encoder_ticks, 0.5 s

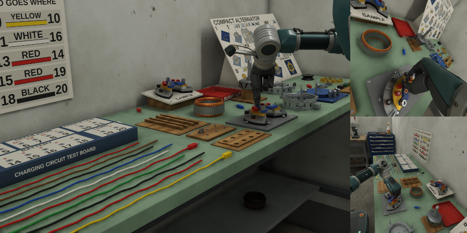R joints 36 56 -50 111 25 -97 95, 509 -304 57, 0 0 -100, 60 -80 0, 1, tips 14 35 124, 16 58 125, 6 45 63, -10 43 56, -22 42 51. Torso joints 764. Base. Camera -178 815 368, 66 -71 -27, -74 -67 -4
2460,2683,1479,3314,2330,948,3127,1,14,35,124,16,58,125,6,45,63,-10,43,56,-22,42,51,764,0,0,2048

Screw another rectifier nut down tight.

2438,2772,1476,3345,2381,1154,2933,6,14,32,124,16,62,125,6,45,63,-10,44,56,-21,41,51,764,0,0,2048
